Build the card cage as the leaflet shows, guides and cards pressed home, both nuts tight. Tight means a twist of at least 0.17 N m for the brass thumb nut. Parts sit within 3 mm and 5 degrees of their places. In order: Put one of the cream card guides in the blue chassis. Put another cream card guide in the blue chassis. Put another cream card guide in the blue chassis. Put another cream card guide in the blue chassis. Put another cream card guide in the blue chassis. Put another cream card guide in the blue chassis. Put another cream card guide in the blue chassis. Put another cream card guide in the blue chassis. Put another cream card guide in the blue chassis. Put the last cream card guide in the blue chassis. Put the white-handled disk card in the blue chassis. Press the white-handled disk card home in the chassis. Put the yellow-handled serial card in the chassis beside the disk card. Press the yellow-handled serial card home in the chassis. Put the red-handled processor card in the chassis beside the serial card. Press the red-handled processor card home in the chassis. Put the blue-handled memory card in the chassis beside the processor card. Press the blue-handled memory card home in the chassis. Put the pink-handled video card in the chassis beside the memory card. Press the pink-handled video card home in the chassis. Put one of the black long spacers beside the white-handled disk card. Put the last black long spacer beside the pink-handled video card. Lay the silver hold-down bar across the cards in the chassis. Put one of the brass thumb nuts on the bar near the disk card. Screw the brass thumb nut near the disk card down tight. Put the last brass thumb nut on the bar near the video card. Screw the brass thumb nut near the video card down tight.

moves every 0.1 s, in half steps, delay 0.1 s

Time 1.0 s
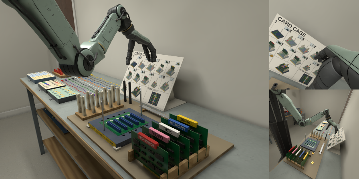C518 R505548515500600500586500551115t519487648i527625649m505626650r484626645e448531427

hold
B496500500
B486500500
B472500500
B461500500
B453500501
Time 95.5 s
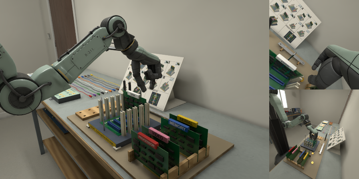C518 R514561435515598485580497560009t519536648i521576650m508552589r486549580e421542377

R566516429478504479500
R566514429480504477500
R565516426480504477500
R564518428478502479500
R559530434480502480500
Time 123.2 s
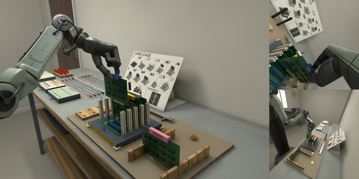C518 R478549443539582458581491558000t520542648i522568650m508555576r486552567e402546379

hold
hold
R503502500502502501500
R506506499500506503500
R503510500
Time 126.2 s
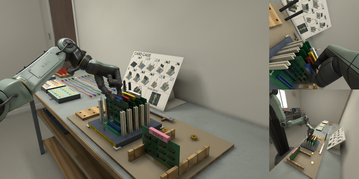C518 R478569442537582457583492556003t519541649i522571650m508554576r486552567e398547372

R502484501
Ri500502500m500501504r500498505
R501500498m500498508r500497508
Rm500496507r500497508
Rm500499507r500499507
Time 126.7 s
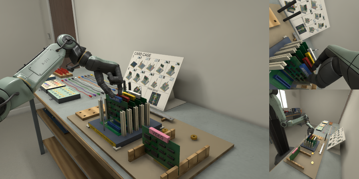C518 R478566442537582457583491556005t519539648i521574650m508552583r487549574e399547373

Rm499502504r500500505
R501498498504500505500t500503500i500496500m499501506r500500504
R505496494513498512500t500505500i500495500r500500502
R511494488523496522500i500494500
R513492482530494530500t500504500i501494500
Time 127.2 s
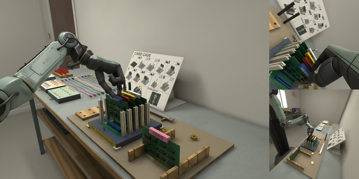C518 R479566441530589466582494556000t519543649i521569650m507553590r487548580e400547371

R514492481533492532500t500504500i501494500
R515492484536492532500t500504500i501494500
R514496485533494530500t500504500
R511502488526496525500t500504500
R508510493520496517500t500504499i500495499m500500499r500500499
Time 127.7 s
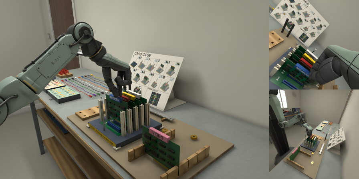C518 R481565438506600494580499561000t520547649i523562650m507553590r487548580e402548367

R502520497i500497499m501500497r500500498
R498526499502500501500t500505499
R498534499t501509497i501492497m500500496r500500497
R500534500t501512496i502488496m500500496r500500496
R497530500i502488496m500500496
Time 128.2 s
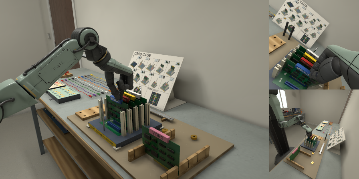C518 R482568437501600502579498561000t518549648i522563650m508553585r487548576e401548365

Rm500500496r500500497
Rm500500496r500500497
hold
R496514502t502508497i502491497
R496488502t501500499i500500499m500500503r500500503
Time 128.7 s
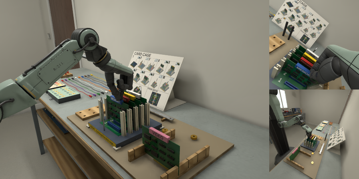C518 R482568437501600502579498561000t518549648i522563650m508553580r487548572e401548365

R503462492494500498500t501491500i498511500m500500507r500500506
R518442473489502492500t501488500i498514500m500500508r500500507
R531454448485502486500m500500506
R542488427480502480500
R550512417475504476500
